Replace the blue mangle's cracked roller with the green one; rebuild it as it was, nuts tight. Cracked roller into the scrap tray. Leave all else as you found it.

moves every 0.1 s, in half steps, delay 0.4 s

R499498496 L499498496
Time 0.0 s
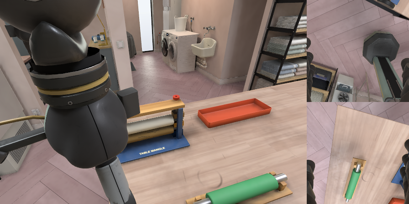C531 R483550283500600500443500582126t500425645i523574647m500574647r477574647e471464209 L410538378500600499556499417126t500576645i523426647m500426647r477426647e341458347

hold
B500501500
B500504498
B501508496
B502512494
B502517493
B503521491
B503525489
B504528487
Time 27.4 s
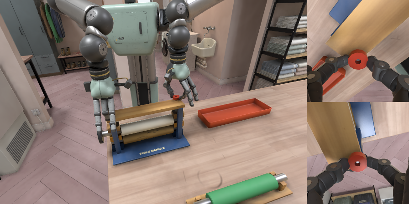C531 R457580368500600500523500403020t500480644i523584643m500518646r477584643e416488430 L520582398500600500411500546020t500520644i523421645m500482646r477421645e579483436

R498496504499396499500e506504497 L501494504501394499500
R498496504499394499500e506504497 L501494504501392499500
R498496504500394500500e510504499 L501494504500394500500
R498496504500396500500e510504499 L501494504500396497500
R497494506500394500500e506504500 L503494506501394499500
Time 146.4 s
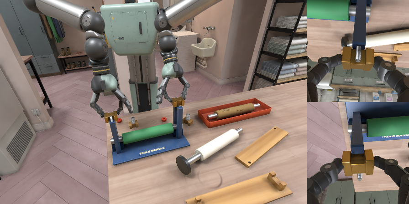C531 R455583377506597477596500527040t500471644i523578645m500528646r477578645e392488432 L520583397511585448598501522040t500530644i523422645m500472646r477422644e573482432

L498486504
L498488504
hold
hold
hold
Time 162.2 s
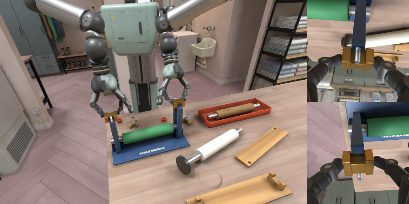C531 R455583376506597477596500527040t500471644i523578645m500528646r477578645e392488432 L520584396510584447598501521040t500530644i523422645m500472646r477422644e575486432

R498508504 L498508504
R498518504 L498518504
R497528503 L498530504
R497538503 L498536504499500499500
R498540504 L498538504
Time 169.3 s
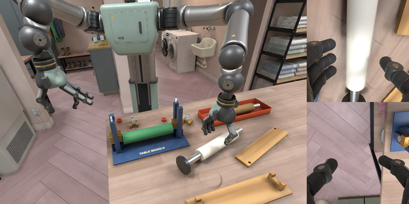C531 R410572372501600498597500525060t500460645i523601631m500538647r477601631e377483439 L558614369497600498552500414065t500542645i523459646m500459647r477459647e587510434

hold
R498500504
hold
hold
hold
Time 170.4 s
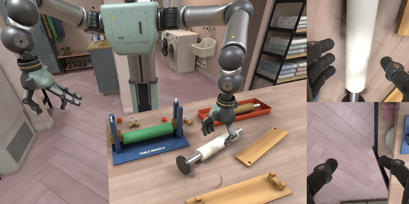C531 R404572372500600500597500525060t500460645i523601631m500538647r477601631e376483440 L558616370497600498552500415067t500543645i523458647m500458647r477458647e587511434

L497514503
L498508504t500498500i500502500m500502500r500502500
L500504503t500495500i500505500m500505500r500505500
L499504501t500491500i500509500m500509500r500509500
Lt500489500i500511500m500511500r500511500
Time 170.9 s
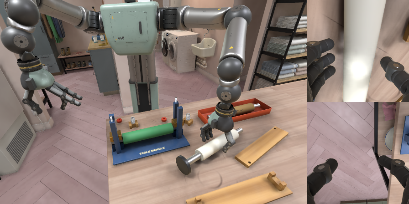C531 R404572371500600500597500525060t500460645i523601631m500538647r477601631e376483440 L557625369496600498553501415067t500543645i523458647m500458647r477458647e585515432

Lt500488500i500512500m500511500r500511500
Lt500495500i500503500m500503500r500503500
Lt500492498i500504499m500504499r500504499
Lt500481494i500509498m500509498r500509498
Lt500470489i500515496m500516496r500516496
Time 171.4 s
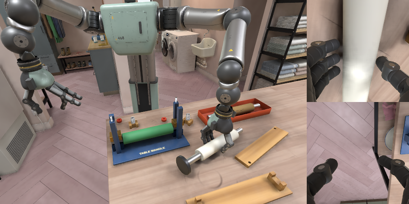C531 R404572371500600500597500525060t500460645i523601631m500538647r477601631e376483440 L557626369496600498553501415046t500533645i523469647m500469647r477469647e585516432

L498496504t500470488i500516496m500517496r500517496
L498486504t500469488i500518495m500519495r500519495
L497472503
L496450501
L493428504500502500500r500518495
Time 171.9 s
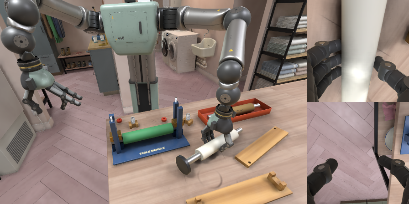C531 R404572371500600500597500525060t500460645i523601631m500538647r477601631e376483440 L557626369496600498553501415041t500529644i523471646m500471647r477471646e585516432

L488408505501506499500
L481398506501508499500
L470394506499508499500e494452503
L459394508500508500500e485446498
L447400511501510499500e475448491
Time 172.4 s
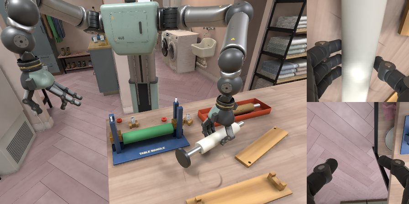C531 R404572371500600500597500525060t500460645i523601631m500538647r477601631e376483440 L557611370496600499551501414040t500529644i523471646m500471647r477471646e587510434

L436408513501510499500e466442487
L422422516501510499500e458440484
L412434519501510499500e450444481
L404450521501510499500e448458477
L399460520500510500500e440460474
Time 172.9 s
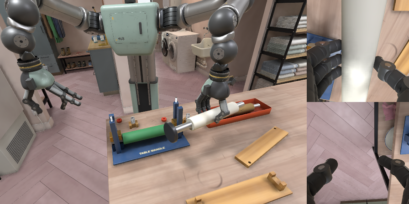C531 R404572372500600500597500525060t500460645i523601631m500538647r477601631e376483440 L547587371497600499544500410040t500529644i523471646m500471647r477471646e586499436

L396468520500510500500e433460475
L394472522500510500500e430470475
L394474522500510500500e429480473
L394480522501510499500e427486472
L397490522500508500500e425492472
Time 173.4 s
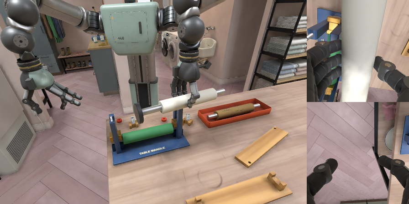C531 R404572371500600500597500525060t500460645i523601631m500538647r477601631e376483440 L522573376499600500535500406040t500529644i523471646m500471647r477471646e574484431

L406502519500506500500e427500475
L427516516500506500500e440510477
L450526511e456518479
L474540508e475524482
L491548505
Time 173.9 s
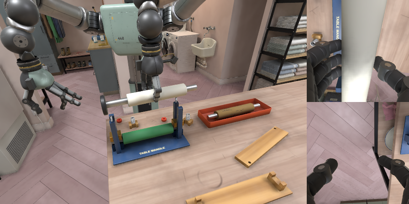C531 R403572372500600500597500525060t500460645i523601631m500538647r477601631e376483440 L491570382500600500527500404040t500529644i523471646m500471647r477471646e552478424

L500538503
L501524501
L500510503
L501500504
hold
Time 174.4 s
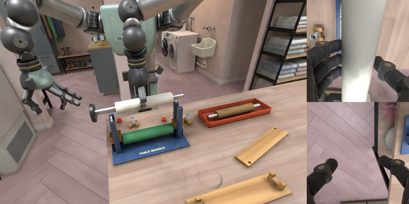C531 R403572371500600500597500525060t500460645i523601631m500538647r477601631e376483440 L483581383500600500525500403040t500529644i523471646m500471647r477471646e546484419

hold
hold
hold
L501496501
L504496502
hold
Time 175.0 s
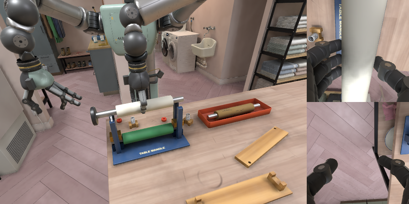C531 R403572372500600500597500525060t500460645i523601631m500538647r477601631e376483440 L483582383499600500525500403040t500529644i523471646m500471647r477471646e546485419

hold
L500496503
hold
L500502503
L500510503
L500522503
L501536501501502501500
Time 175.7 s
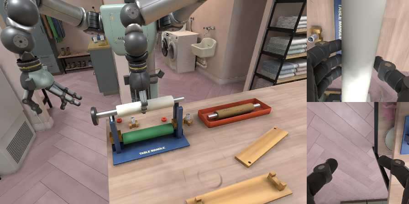C531 R403572372500600500597500525060t500460645i523601631m500538647r477601631e376483440 L484582383500600500525500403040t500529644i523471646m500471647r477471646e546485419

L503546503
L503548503
L500550503
L500548503
L501540501499500499500
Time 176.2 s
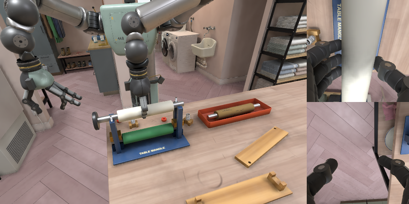C531 R403572372500600500597500525060t500460645i523601631m500538647r477601631e376483440 L484591383499600501524501403040t500529644i523471646m500471647r477471647e546490417

L501528501
L500518503
L501512501
L501508501
L501504501
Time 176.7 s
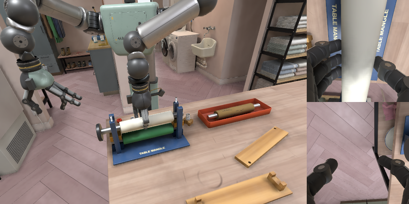C531 R403572372500600500597500525060t500460645i523601631m500538647r477601631e376483440 L484603383500600501525501403040t500529644i523471646m500471647r477471646e544497415

L503502503
hold
hold
L501500501t500478493i500505499m500515497r500505499
Lt500492501i500496502m500500502r500491503
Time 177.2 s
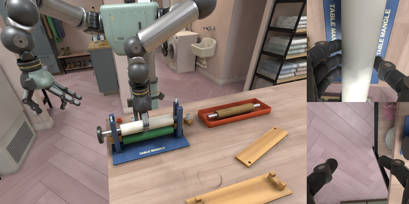C531 R403572372500600500597500525060t500460645i523601631m500538647r477601631e376483440 L484606383500600501525501403040t500529644i523471646m500471647r477471646e544499414

Lt500515507i500465503m500478505r500461502
L501502504t500540503i500441491m500461501r500435487
Lt500545499i500442484m500465498r500447485
Lt500534495i500464484m500475495r500471487
Li500484490r500487491
Li500491494r500490492
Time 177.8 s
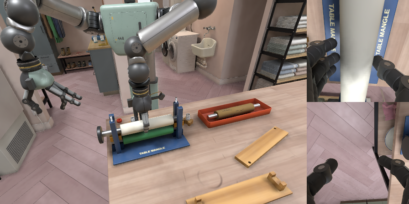C531 R403572372500600500597500525060t500460645i523601631m500538647r477601631e376483440 L484606383500600501525501403073t500541650i523439650m500451652r477435649e544499414

Lt500504498i500494495
R505500506 L500494503t500499499i500495496m500503500
R512504510 L500486503t500495500m500507500
R525510521 L500470503t500491500m500509500r500499499
R541518533 L500454503t500490499m500510499
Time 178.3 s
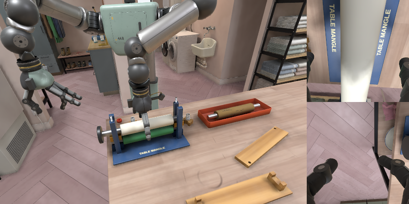C531 R403572372500600500597500525060t500460645i523601631m500538647r477601631e376483440 L484606383500600501525501403126t500574646i523399631m500427647r477400631e544499414

R559526543 L505442506500498500500t500491499m500510499
R570532552 L515436513t500492499m500510499
R580536557500498500500 L533434524500494500500t500493500m500510500
R586538560e520516484 L557436537500488500500t500494500m500511500
R586538560e526516481 L573444549501482501500t500493500m500512500
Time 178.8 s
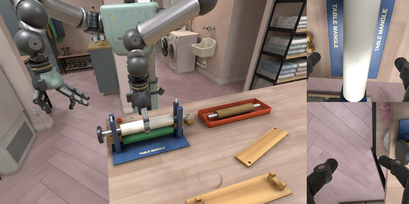C531 R412577378500600500597500525060t500460645i523601631m500538647r477601631e375485440 L484597384500600501525501403105t500563645i523400631m500440647r477398629e545494416

R584538561e530520480 L583452557501480501500t500492500m500512500
R583538560 L588460560500480500500t500492500m500505500e583472554
R581540561 L591468560501478499500t500491500m500505501e580468562
R580538560 L590478561501478499500t500491499m500503500e580488562
R580540560501498499500 L588488563501480499500t500491500e584510564
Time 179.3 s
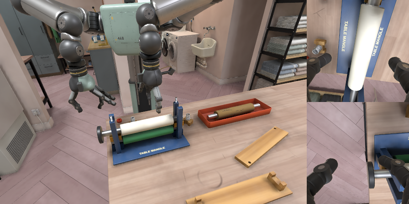C531 R434587393500600500597500526060t500460645i523601631m500538647r477601631e380489436 L500581393499600500537500407079t500554645i523400631m500457646r477398629e565486425

R580542557 L584504558501480499500t500499500i500498498m500506499e577526559
R574546554 L575524551501482499500t500488499i500501500m500522496r500504504e566536551
R561550548 L563548545501482499500t500498500i500498498m500499500r500499500e554544540
R541552533 L551570537501482499500t500497500i500496496m500494501e541550527
R519546518499500499500 L536588527501482499500t500501500i500496496e531558512
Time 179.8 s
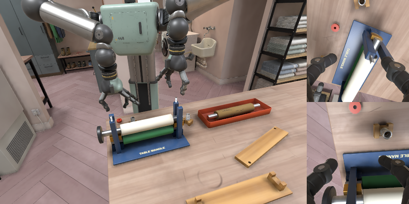C531 R457599409500600500596500527060t500460645i523601631m500538647r477601631e393496429 L525577409500600500555500416063t500543645i523400631m500462646r477398629e588485444

R504532507 L523600519499480499500i500496496
R497518503 L515598513499484499500
R497506503 L508582509499490499500i500496496
L504562504e502542490
L501542504e499540493
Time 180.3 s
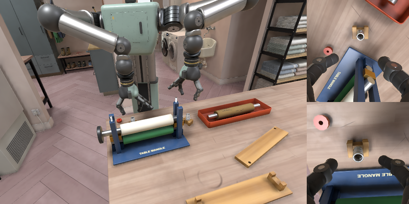C531 R467612416500600500596500527060t500460645i523601631m500538647r477601631e403505426 L539597417500600500569500427059t500540645i523402633m500463647r477399630e599500451

L501524504
Li500494494
hold
Li500496496
Li500496496
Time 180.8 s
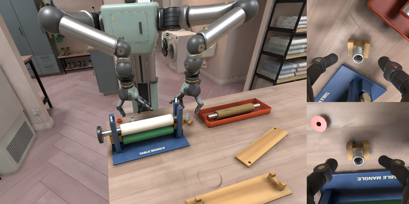C531 R467613416500600500596500527060t500460645i523601631m500538647r477601631e403506426 L540614418500600500572500431060t500540645i523402633m500463647r477399630e599509449

hold
L497498503i500496496
L494498503
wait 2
Li500496496
hold
R499500501
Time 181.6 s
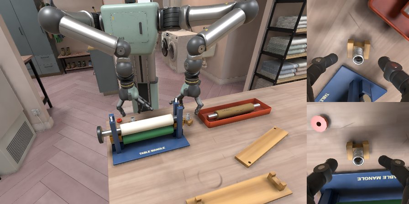C531 R467613416500600500596500527060t500460645i523601631m500538647r477601631e403506426 L540613418500600500572500430060t500540645i523402633m500463647r477399630e599509448

R499508501 L499506501
R500520503 L499518501i500496496
R500536503 L501534501
R500546503500498500500 L504546502500498500500e496534493
R499544501 L503542503
R500534503 L500532503i500496496
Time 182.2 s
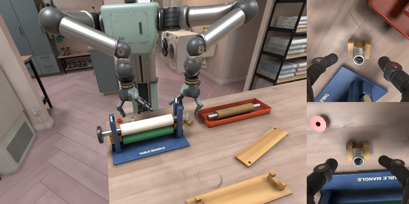C531 R467615416500600500596500527060t500460645i523601631m500538647r477601631e404508426 L540615418500600500572500431060t500540645i523402633m500462647r477399630e599510448

R500520503 L497520503
R497514503t500502500i500502498m500498500r500502498 L497514503t500498500i500495496m500502500
R497508503t500505500m500495500 L500508503t500495500m500505500
R497506503t500509500m500492500 L500504503t500491500m500509500
Rt500511500m500489500 Lt500489500m500511500
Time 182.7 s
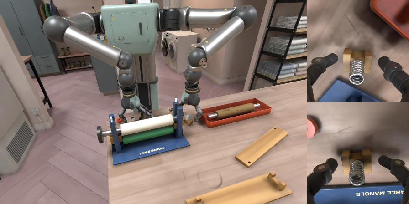C531 R468625416500600500596500528060t500460645i523601631m500538647r477601631e405514425 L540625418500600500572501431060t500540645i523402634m500462647r477399630e598516447

Rt500505500m500496500 Lt500495500m500503500
Rt500507499i500501499m500488498r500501499 Lt500493498i500500499m500511497r500500499
Rt500517495i500499501m500473491r500499501 L497498503t500483495i500503502m500527491r500502502
Rt500527490i500496503m500460482r500496503 Lt500473491i500505504m500540482r500505504
Rt500528489i500494505m500460481r500494505 Lt500473490i500506504m500541481r500506505
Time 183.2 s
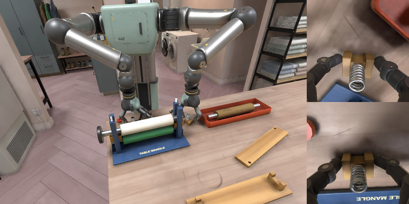C531 R468627416500600500596500528044t500468645i523600631m500530647r477600631e406516425 L541627418500600500573500431044t500532645i523399630m500470647r477399630e598517446

Rt500530489i500493505m500459480r500493505 Lt500471489i500504503m500541480r500507505
R500490503i500493505r500493505 L499488501i500503502r500507505
R500478503t500529490i500494504 L499474501
R497458500i500494504r500494504 L497452503500494500500r500505503
R496440498e494456503 L496432501500484500500t500472490i500499499r500504503
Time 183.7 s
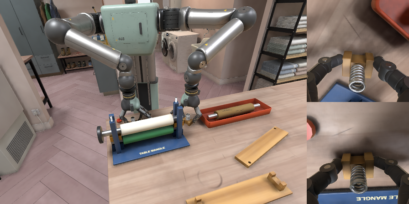C531 R467627416500600500596500528040t500470644i523594636m500528646r477594636e406516425 L540627418500600500573500431040t500530644i523410639m500472646r477406636e598517446

R495422491 L493412498500470500500
R492410483 L490398495500458500500
R488408473 L486394491501450499500r500499499
R484410463 L479394484501448499500e488442492
R482414451 L473396474501448499500e474422483
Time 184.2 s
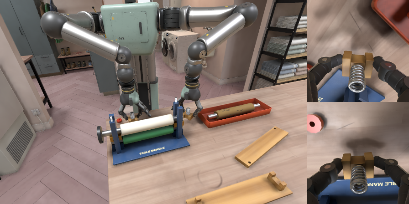C531 R467614415500600500596500528040t500470644i523586642m500528646r477586642e404507426 L540613418499600500581500441040t500530644i523415643m500472646r477412641e600511449

R479420443 L469400466501448499500e467418482
R477426434 L459408456500448500500e453416476
R476434430e514458512 L451420447500450500500e442420470
R474442425e526452514 L450442443500454500500e438440462
R473446421e535460511 L451462444500462500500e442464461
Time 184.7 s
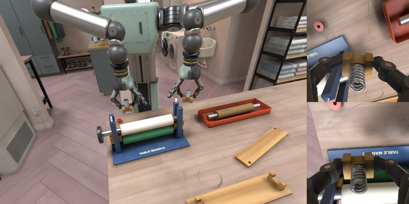C531 R464590403500600500596500528040t500470644i523586642m500528646r477586642e399493429 L535585412500600500599500485040t500530644i523416643m500472646r477416643e596495448

R477456431e534480504 L463486458500476500500e455486466
R481468444e531494501 L473506471500486500500e467500470
R486484461 L484528485e481510477
R490500477 L493542498499498501500
R493518490 L497536503
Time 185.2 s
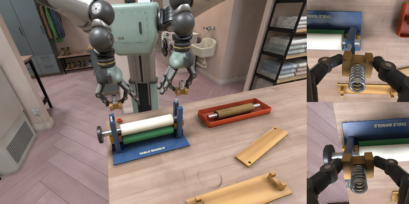C531 R457575383500600501596500528040t500470644i523586642m500528646r477586642e405482432 L523571397500600500597500523040t500530644i523416643m500472646r477416643e582481440

R496532498 L500524503
R497530503 L498512504
R498522504
R498510504 L497498503
hold
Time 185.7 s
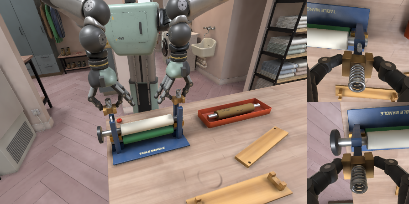C531 R455577376500600500596500528040t500470644i523586642m500528646r477586642e408485431 L521580395499600500597501526040t500530644i523416643m500472646r477416643e579485436

hold
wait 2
R496500504 L498498504
R495502507497500500500 L498500507499500499500
R497502506 L498502507
R496504504 L498504507499498499500
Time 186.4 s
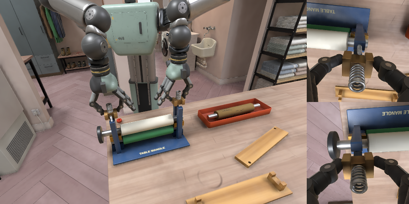C531 R455580376500600500596500528040t500470644i523586642m500528646r477586642e408487431 L520581395499600500597501526040t500530644i523416643m500472646r477416643e580485435

R497506503 L498504504
R498506504 L499504501
R498504504 L499504501
R497504503 L498506504
R497504503 L498504504
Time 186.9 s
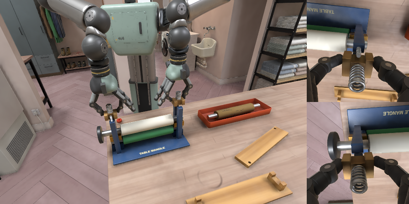C531 R455582376500600499596500528040t500470644i523586642m500528646r477586642e407487430 L520582396500600499596500527040t500530644i523416643m500472646r477416643e580486435

R498506504 L498504504
R497496503 L497496503
hold
hold
R498498504
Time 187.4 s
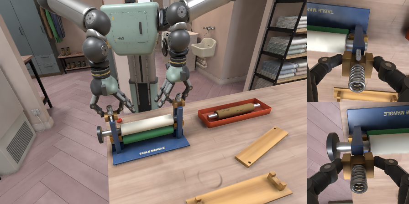C531 R455583376500600499596500528040t500470644i523586642m500528646r477586642e407488430 L521584396500600499596500527040t500530644i523416643m500472646r477416643e580487435

hold
R498496504
R498492504
R497488503
R497486503
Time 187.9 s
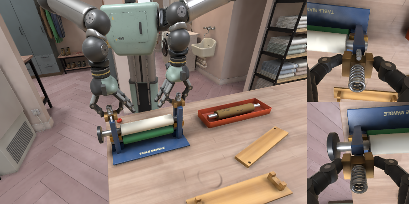C531 R455583376500600499596500528040t500470644i523586642m500528646r477586642e407488430 L520584396500600499596500527040t500530644i523416643m500472646r477416643e580486435

hold
R498494504
hold
hold
R497498503
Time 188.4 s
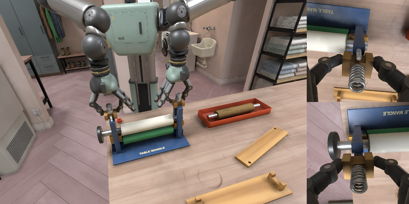C531 R455580376500600499596500528040t500470644i523586642m500528646r477586642e407487431 L520584396500600499596500527040t500530644i523416643m500472646r477416643e580486435

R497500503
R497502503 L500500503
R499502501 L500502503
R499504501 L497502503
R498504504
R498504504
R497504503
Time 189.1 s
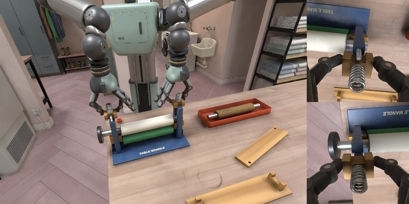C531 R455581376500600499596500528040t500470644i523586642m500528646r477586642e407487430 L521584396500600499596500527040t500530644i523416643m500472646r477416643e580487435

R497506503
R498506504 L500498503
R497496503 L497498503
R499496501 L497498503
hold
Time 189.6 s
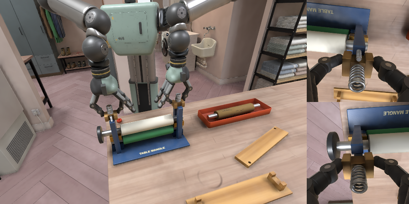C531 R455582376500600499596500528040t500470644i523586642m500528646r477586642e407488430 L520584396500600499596500527040t500530644i523416643m500472646r477416643e580487435

hold
hold
hold
R496500504
R496504504
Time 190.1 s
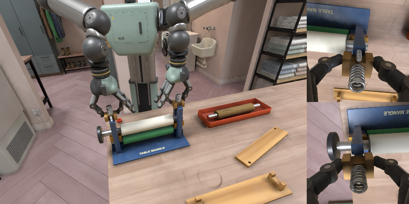C531 R455582376500600499596500528040t500470644i523586642m500528646r477586642e407488430 L520584396500600499596500527040t500530644i523416643m500472646r477416643e580487435

R497506506
R497498503
hold
hold
hold
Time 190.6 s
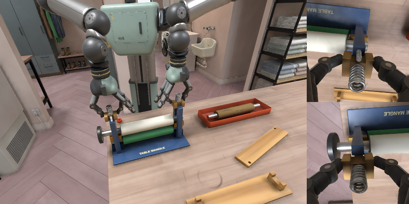C531 R455583376500600499596500528040t500470644i523586642m500528646r477586642e406488430 L520584396500600499596500527040t500530644i523416643m500472646r477416643e580487435

hold
hold
R498498504
hold
R498500504
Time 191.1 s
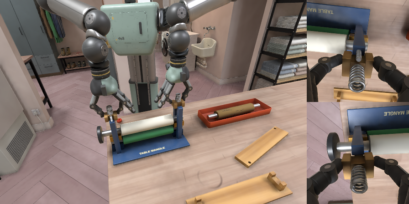C531 R455583376500600499596500528040t500471644i523586642m500528646r477586642e406488430 L520584396500600499596500527040t500530644i523416643m500472646r477416643e580487435

R498502504
R498504504
R498504504
R498502504
hold
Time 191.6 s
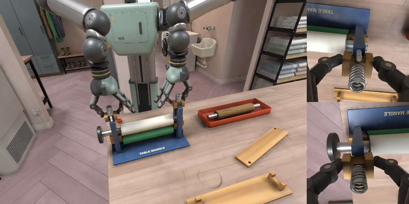C531 R455583376500600499596500528040t500470644i523586642m500528646r477586642e406488430 L520584396500600499596500527040t500530644i523416643m500472646r477416643e580487435

hold
R497500503 L497500503
R497508503 L497508503
R497518503 L498518504
R498530504 L500532503
R498538504 L500538503
